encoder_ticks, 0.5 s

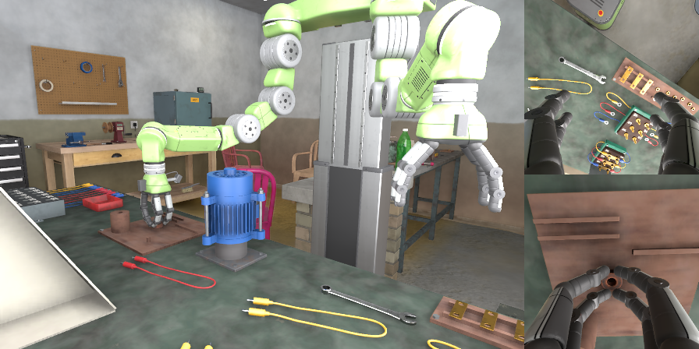R joints 14 5 39 48 143 113 39, 535 -307 25, 0 0 -100, 0 100 0, 5, tips 19 -10 146, 18 11 146, -18 9 145, -18 -9 145. L joints 32 1 77 35 59 -146 -33, 481 448 220, 0 0 -100, -50 87 0, 121, tips 19 69 147, 18 -68 147, -18 -68 147, -18 68 147. Torso joints 814. Base. Camera 1076 573 356, -75 -64 -18, -65 76 1
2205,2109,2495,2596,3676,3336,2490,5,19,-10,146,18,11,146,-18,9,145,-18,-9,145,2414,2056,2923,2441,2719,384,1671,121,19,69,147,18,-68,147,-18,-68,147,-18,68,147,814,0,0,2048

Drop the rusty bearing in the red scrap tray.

2238,2101,2551,2597,3634,3413,2416,0,19,-2,142,18,-1,141,-18,0,141,-18,0,141,2413,2055,2924,2441,2719,383,1671,121,19,69,147,18,-68,147,-18,-68,147,-18,68,147,814,0,0,2048
